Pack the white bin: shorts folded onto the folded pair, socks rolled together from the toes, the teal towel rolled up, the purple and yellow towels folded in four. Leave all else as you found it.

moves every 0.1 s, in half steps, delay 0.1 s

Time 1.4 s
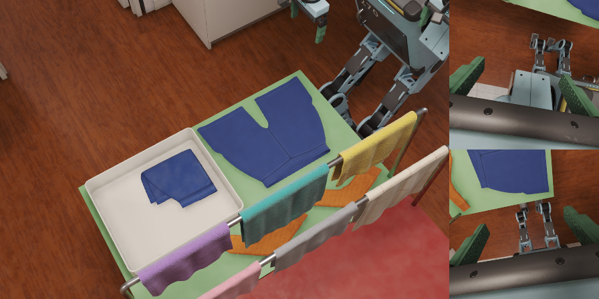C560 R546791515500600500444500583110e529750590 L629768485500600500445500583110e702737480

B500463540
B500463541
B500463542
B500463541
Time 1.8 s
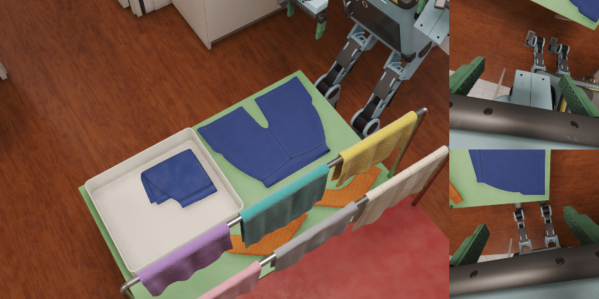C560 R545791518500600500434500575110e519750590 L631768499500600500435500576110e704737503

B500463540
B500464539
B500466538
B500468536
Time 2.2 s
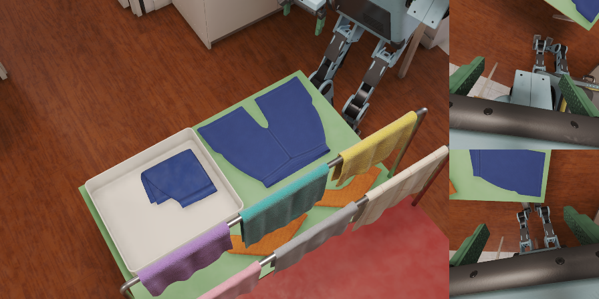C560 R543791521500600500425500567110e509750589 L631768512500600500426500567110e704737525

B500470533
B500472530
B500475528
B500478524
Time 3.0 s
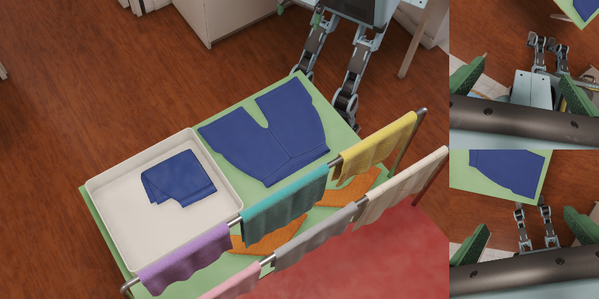C560 R541791524500600500415500553110e495750585 L629768530500600500416500554110e698737555

B500497504
hold
hold
hold
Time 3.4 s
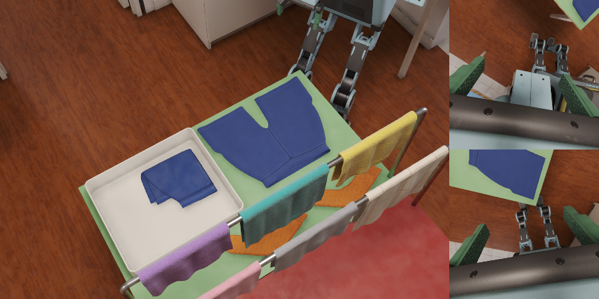C560 R541791524500600500414500552110e494750584 L629768532500600500415500552110e697737558

hold
hold
R500506500e496512494 L498504499e501508487
R501516498e490536484 L499514497e504526467
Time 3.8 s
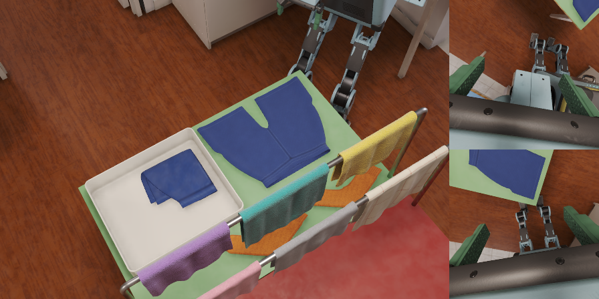C560 R541791524500600500414500552110e494750584 L629768532500600500415500552110e697737558

R499530497503500499500e484556477 L500528496503500499500e503546453
R499538497e485566476 L500536496e501558454
R501544498e486572476 L498542499e501564459
R502550501e486574476 L499548502e502566461
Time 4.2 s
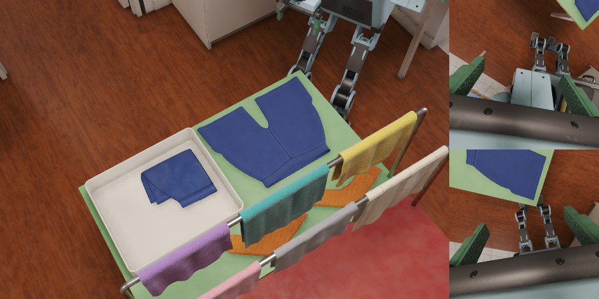C560 R540798523501600501415500552110e491761580 L629774531501600501415500552110e698746549

R501550503e487570479 L501550503e503562469
R500542500e491560485 L500544500e502554477
R500538500e493554486 L500538500e499550482
R502538501e495554487 L500538500e499550482
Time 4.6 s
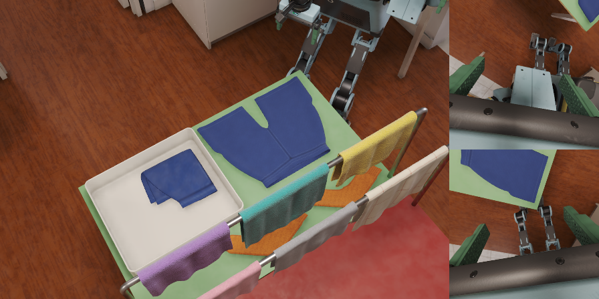C560 R540808523501600501415500552110e488776576 L629785531501600501415500552110e698759542

R502540501e495554487 L500540500e499550482
R500540500500498500500e495554487 L500542500e500548485
R500538500e496550489 L500538500e499546487
R500538500e496550489 L499538502e499546487
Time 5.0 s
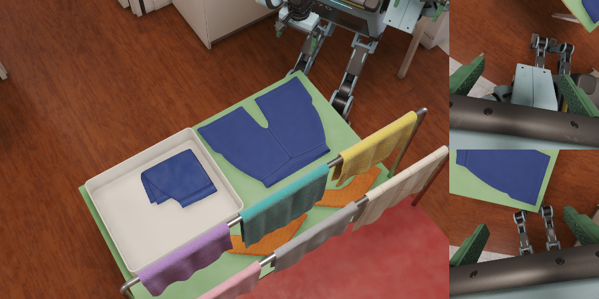C560 R541817523501600501414500552110e487789573 L629794531501600501415500552110e698770538

R500540500e496550489 L501540503e499546487
R500542500e496550489 L502540501e501546487
R500540500e497550488 L500538500e499544487
R500536500e497548488 L500538500e499544488
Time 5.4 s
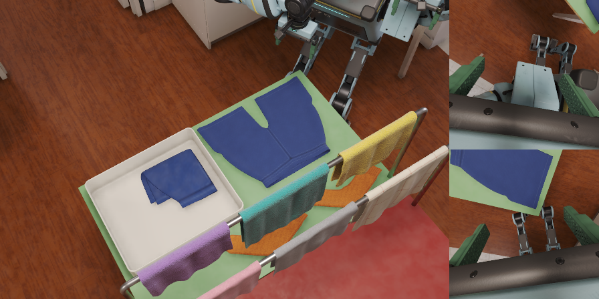C560 R541826523501600501414500552110e486800570 L629803531501600501415500552110e698780535

R502540501e497550488 L500542500e499546487
R501540503e497550488 L500540500e499546487
R500542500499500502500e498554486 L500540500e499546487
R500538500e499552487 L499538502499500502500e499546488
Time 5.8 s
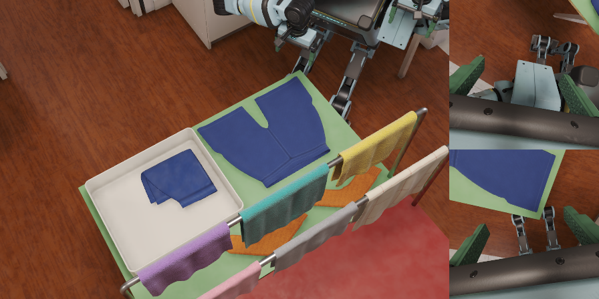C560 R541835524501600501414500552110e485811568 L629812531501600501415500553110e698790532

R500532500e499544488 L501530503e496544489
R499522497501500498500e499530493 L502520501e495532491
R499512497e500514496 Le496516494
L499502502
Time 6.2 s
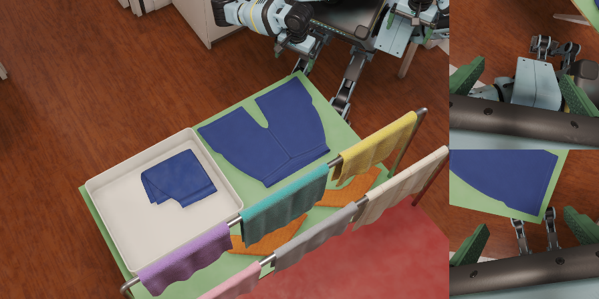C560 R540842523501600501414500552110e485820565 L629818531500600500415500553110e697800530

hold
hold
L501502498
hold
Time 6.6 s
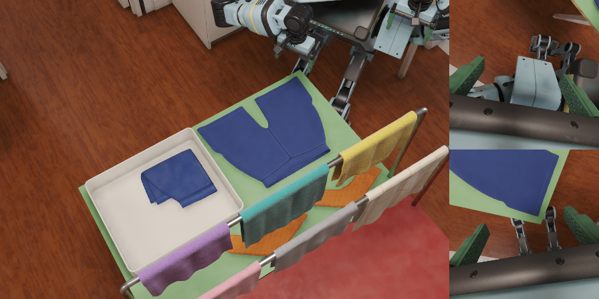C560 R540842523501600501414500552110e485821565 L629818532500600500415500552110e697800530

R501506503500506500500
R502512505500514500493e494490508
R501518507502524501500e491480516
R502522510500532500493e489476519
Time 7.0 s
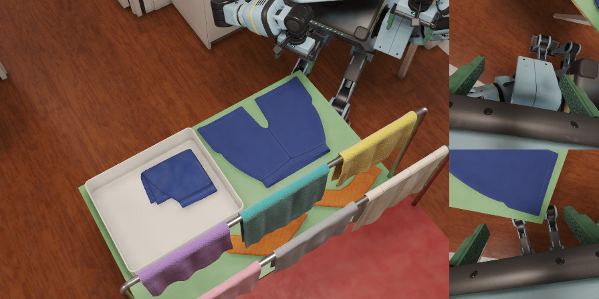C560 R541843524501600501417500556106e484820566 L629818531500600501415500553110e697800530

R502526510500534500500e486480522
R502526510500536500495e488478523
R504526511500536500500e491486516
R503526512500536500496e491496509
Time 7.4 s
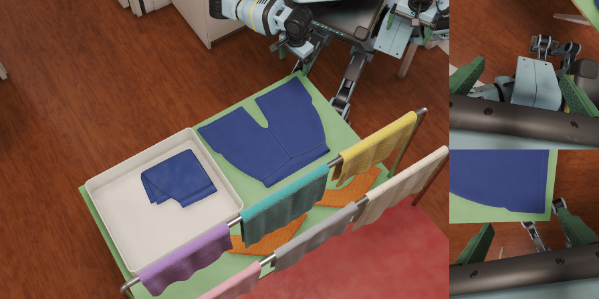C560 R541849526500600501434500575094e482815571 L629818531500600501415500553110e697800530

R504526511500534500500e493500506
R502526510500534500495e492500507
R502526510500536500500
R504526511500536500496
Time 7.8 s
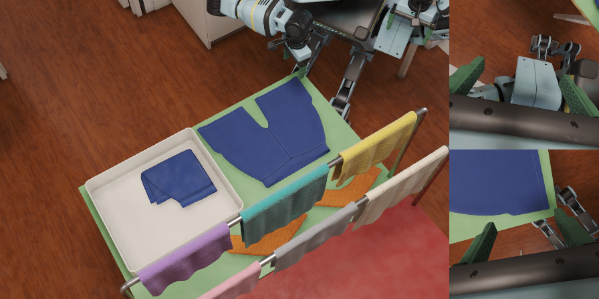C560 R542854528500600501457500590085e480814572 L629818531500600501415500553110e697800530

R504526511500534500500
R503526512500534500495
R501526512500536500500
R502526510500536500496
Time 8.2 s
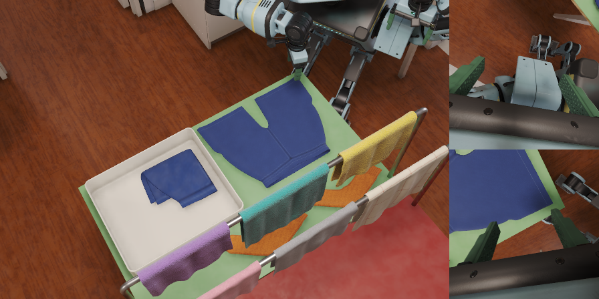C560 R543860531500600501483500598076e479815573 L629818531500600501415500553110e697800530

R504526511500534500500
R504526511500534500495
R504526511500536500500
R504526511500536500496e498496504
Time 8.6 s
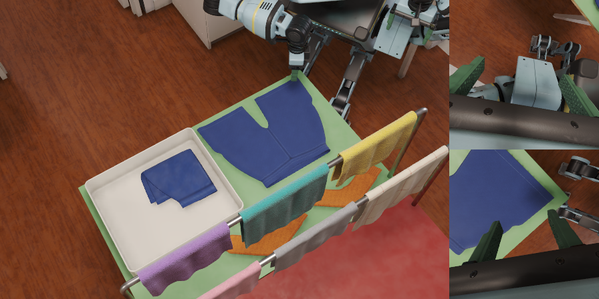C560 R544866533500600500510500600067e478815574 L629818531500600501415500553110e697800530

R504526511500534500500e500492504
R503526512500534500495
R502526510500534500500
R502526510500536500495
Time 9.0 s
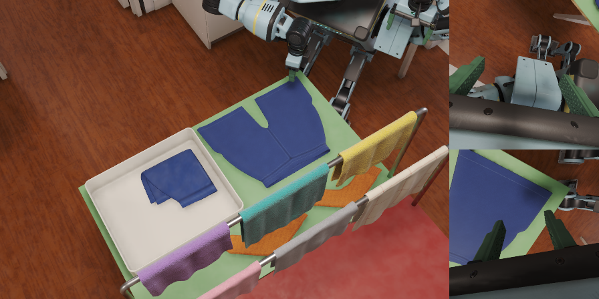C560 R545872536500600500536500593058e478814575 L629818531500600501415500553110e697800530

R504526511500536500500
R503526512499534502496
R504526511499534502500
R504526511500536500495
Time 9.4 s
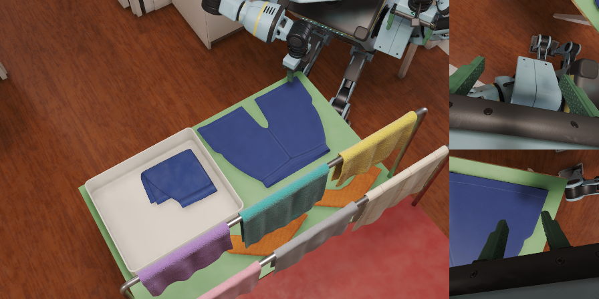C560 R545878538500600500560500580049e478815575 L629818531500600501415500553110e697800530

R502524510500536500500
R502526510500534500500
R502522510500528500500e504494500
R503516508500522500500
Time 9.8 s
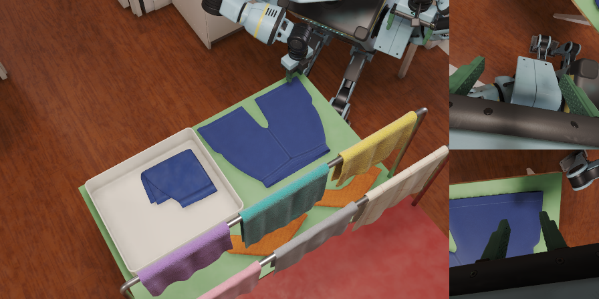C560 R546883540500600500579500561044e478815575 L629818531500600501415500553110e697800530

R503508503500512500500
R500502500500504500497
R500500500500500500497
R500500500
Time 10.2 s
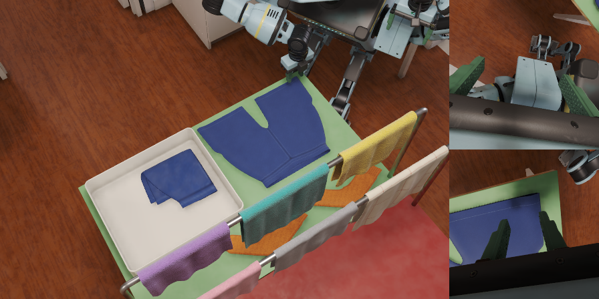C560 R547885541500600500585500552041e478814575 L629818531500600501415500553110e697800530

hold
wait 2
L500500500500498500500
L502500496499496502500
L505502494500494504500
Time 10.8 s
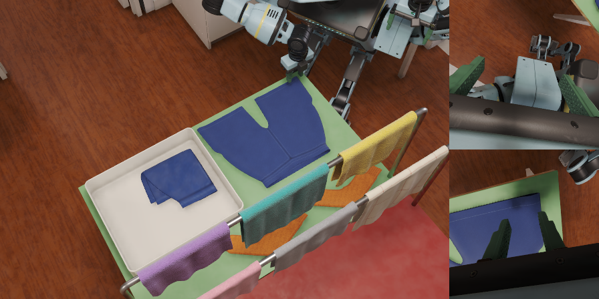C560 R547885541500600500585500552041e478814574 L629818531500600501414500552110e697800530

L507502490502490505500
L508504486502488505500e514514504
L510504483501486507500e517518506
L511506481502484510500e519524502
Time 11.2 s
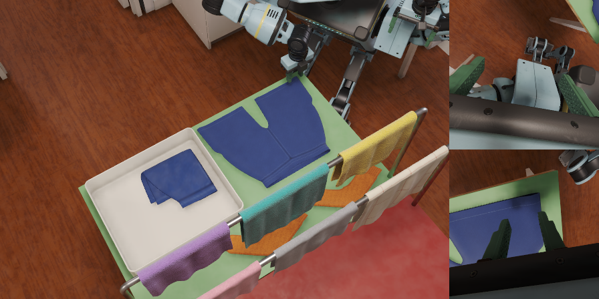C560 R547885541500600500585500552041e478814575 L631819529496600501411496545110e699803530

L512508477504482511500e520528500
L514510473506480511500e520532500
L515512472508478512500e521536498
L516514470508476512500e520540496
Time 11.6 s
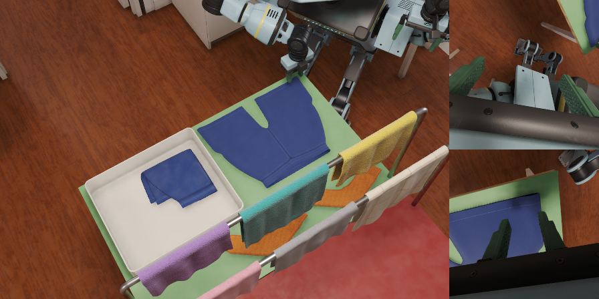C560 R547886541500600500585500552041e478814574 L634821523487599504406486531110e704809530

L515516467508476512500e519544493
L513520466509476513500e518548490
L511524466511476514500e516550490
L508526462511476514500e513552486
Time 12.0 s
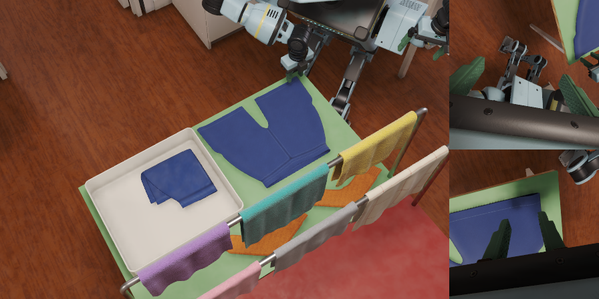C560 R547885541500600500585500552041e478814575 L637825516475597508404475512110e708819528

L504528462512476512500e508552482
L499532462515478511500e503554475
L493536462516480509500e498556471
L487538461516482509500e493552471
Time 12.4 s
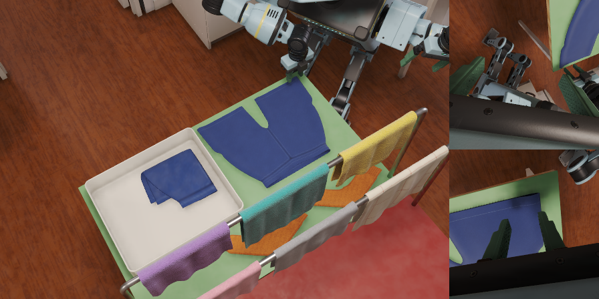C560 R547885541500600500585500552041e478814575 L637831508464593512407465492110e710831524

L481538465516482507500e489550466
L474538466517484506500e481546463
L465538467516486503500e474544460
Re502496501 L458538470515488500500e470540456
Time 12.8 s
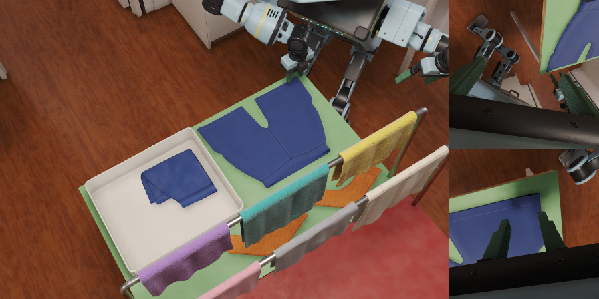C560 R547886541500600500585500552041e478814575 L632840500458588519411463475110e707842516

L452536474514490498500e468532455
L446534478512492497500e460526453
L442534483511492494500e455520454
L440532486509494491500e452512455
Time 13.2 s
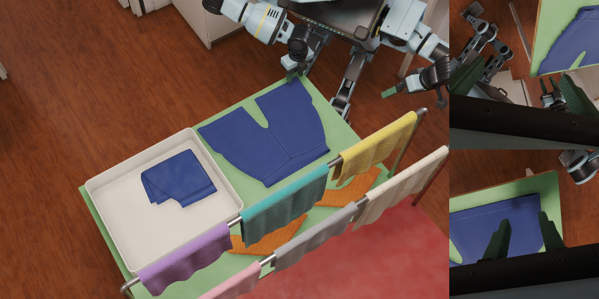C560 R547885541500600500585500552041e479813575 L621848494458587526412468465110e699850506

L437528489507494490500e448506455
L437524494503494488500e448496459
L438524496501496487500e448490464
L441522500499496487500e449486466
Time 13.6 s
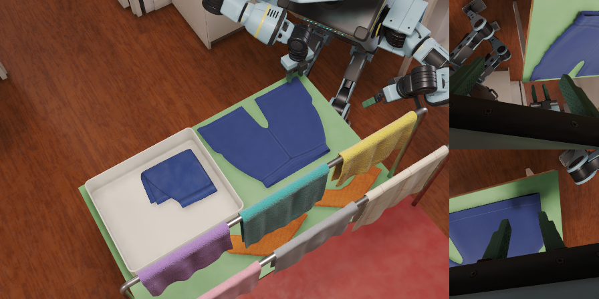C560 R547885541500600500585500552041e479814575 L608854492464589528411477460110e688851496

L443522501497496483500e447480467
L447520500494496484500e445478471
L451516502491494485500e453474477
L457518503491494485500e452470481
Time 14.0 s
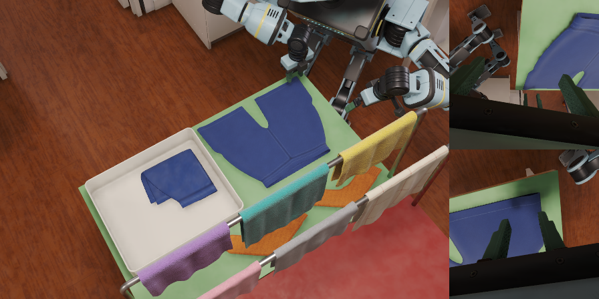C560 R546885541500600500585500552041e479813575 L595858492475594525411487457110e676847489

L460516502490494484500e453468483
L464514501490494484500e460468486
L470512499489494486500e463468490
L474510499488494488500e467468492
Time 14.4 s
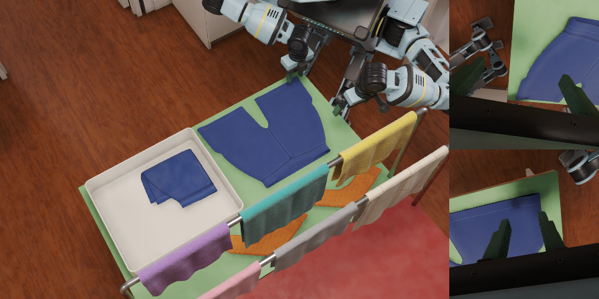C560 R547886541500600500585500552041e479813575 L587862492486598517412495454110e666841485

L478508499488494488500e469466497
L482510496488496488500e473474497
L484506497489496491500e475478497
L488506497491496491500e478480499
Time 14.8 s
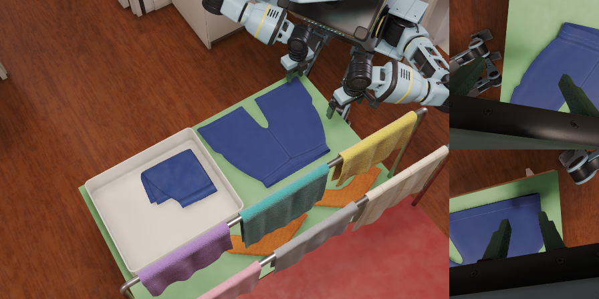C560 R547886541500600500585500552041e479814575 L582864492495600507413499450110e659834484

L491504496492496494500e484478502
L493504497494496495500e488482501
L496502498495498498500
L498502499496498498500
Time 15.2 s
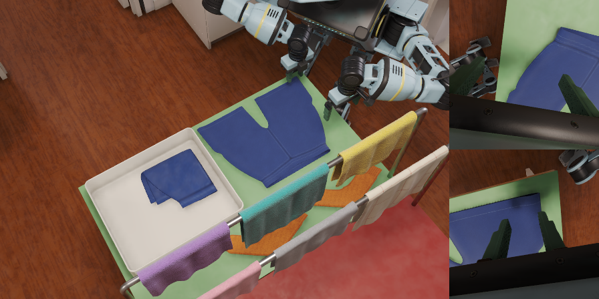C560 R547885541500600500585500552041e479813575 L580865491499600501415500448110e655829484

hold
hold
hold
L493508490500500500492
L485520480500500500474
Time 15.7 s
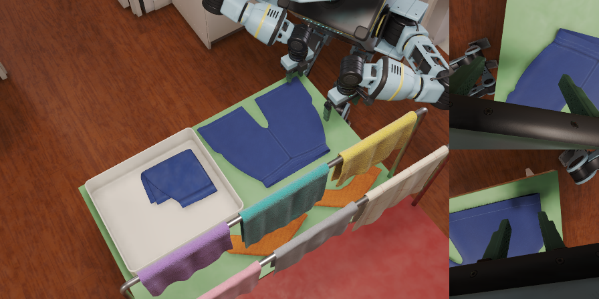C560 R547886541500600500585500552041e479813575 L580865491500600500415500447110e654829484

L475534469
L470542460498502499479
L469546457
L467544457500500500481e473514492
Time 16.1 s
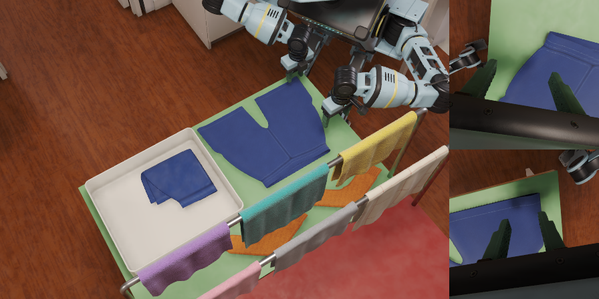C560 R547886541500600500585500552041e479813575 L575872485500600500415500448070e650832482

L467544457
L468544459499500502489
L475536467
L482524477
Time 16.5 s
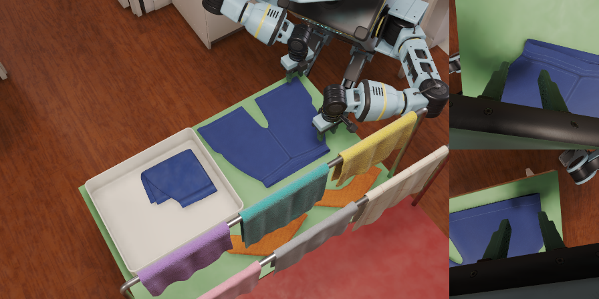C560 R547885541500600500585500552041e479813575 L568882475500600500415500448043e644836481

L491512487498500499500
hold
L500500500
hold
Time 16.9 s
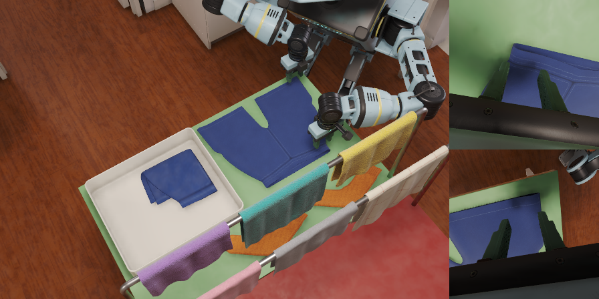C560 R547885541500600500585500552041e479813575 L565885472500600500415500448043e641838481

R500502500 L500502500
R500512500 L501514498
R500524500 L500526496
R500530500 L501530494
R498530499 L501530494
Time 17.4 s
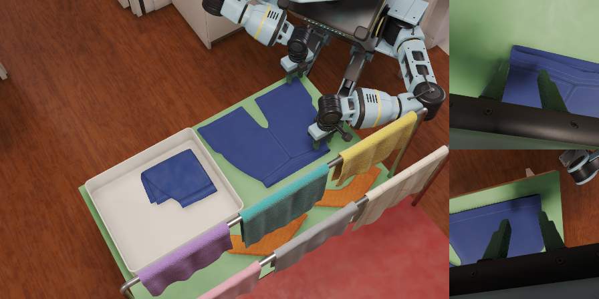C560 R547888541500600500585500552041e479815574 L565888471500600500415500448043e641839480

R500528500 L500530496
R500526500 L500528496
R500516500 L500518496
L501506498
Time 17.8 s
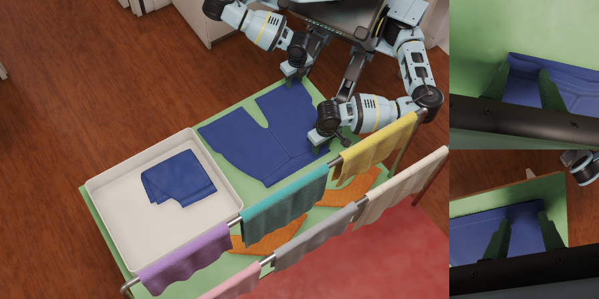C560 R547894541500600500585500552041e478818572 L565894470500600500415500448043e641843480

R500500500
L500500500500500500497
L500500500
R500502500 L500502500
R500504500 L500506500
R500506500 L500508500500500500496
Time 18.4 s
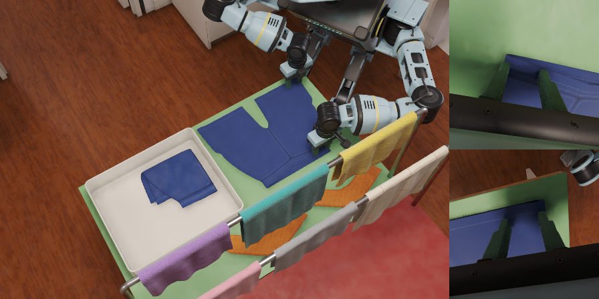C560 R547895541500600500585500552041e478819572 L565895470500600500415500448043e641843480

R500506500 L500506500500500500509
R500506500 L502506501
R500506500
R500506500 L500506500
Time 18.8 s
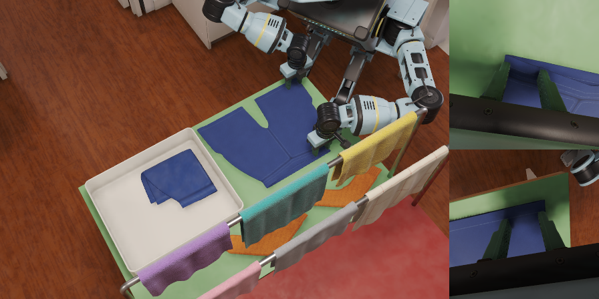C560 R547897541500600500585500552041e478819571 L565896470500600500415500447041e641844480

R500506500 L500508500
R500506500
hold
hold
L500506500
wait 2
R498506499502500501493 L500506500500500500493
R496506498 L498508499
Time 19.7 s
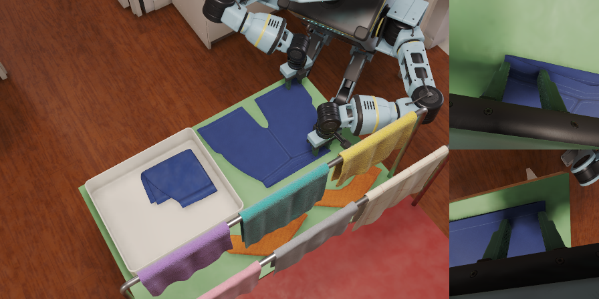C560 R547897541500600499585501552041e479820571 L565896470500600500415500447041e641844480

R496506498501500498494 L497508497500500500493
R495506498 L495506496
R495506498500500500495 L495506496501500498497
R493506497 L494508495
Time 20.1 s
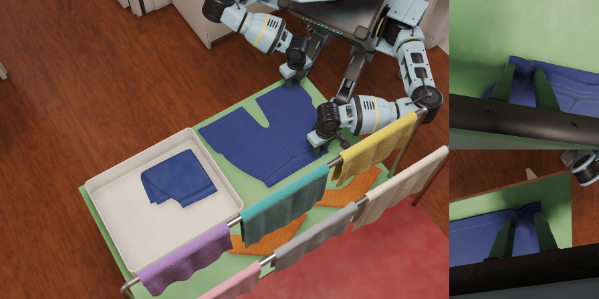C560 R546897541500600500585500552029e478820572 L565896470500600499415499447029e641844480

R493506497502500501495 L495508496500500500493
R493506497 L495506496
R493506497502500501495 L495508496500500500496
R493506497 L494508495
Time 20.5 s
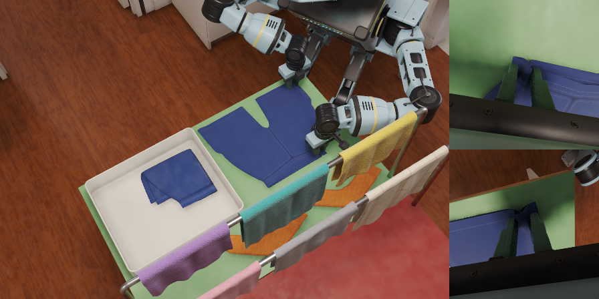C560 R545897540500600500585500552020e478820572 L564896469500600500415500447020e640844480

R493506497500500500495 L495506496500500500494
R493506497 L495506496
R493506497500500500497 L495508496501500498496
R493506497 L495508496
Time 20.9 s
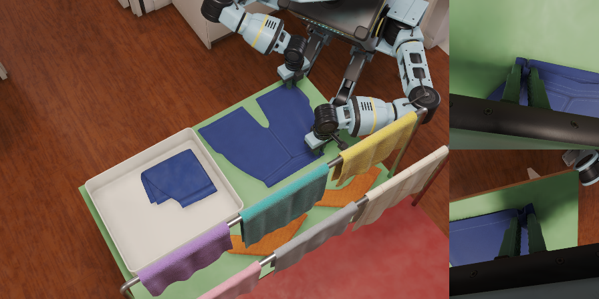C560 R544897539500600500585500552011e477820572 L563896469500600500415500448011e639844480

R493506497502500501495 L495508496
R495506498502500501495
L499506497
hold
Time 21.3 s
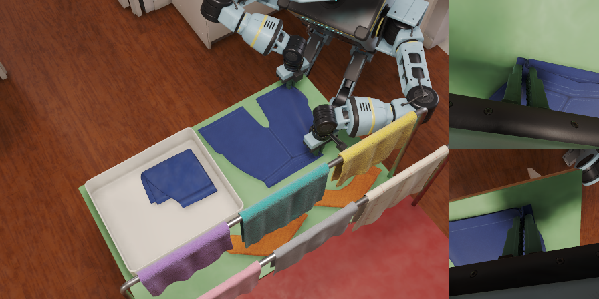C560 R543897539500600500585500553004e476821573 L562896468500600500415500448009e637844480

hold
R497506501502502501490
L499508497
hold
L499506497
hold
R497508501
hold
R497506501
L499508497
hold
hold
L499506497
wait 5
L499508497
hold
R497508501 L499506497
hold
R497506501
hold
hold
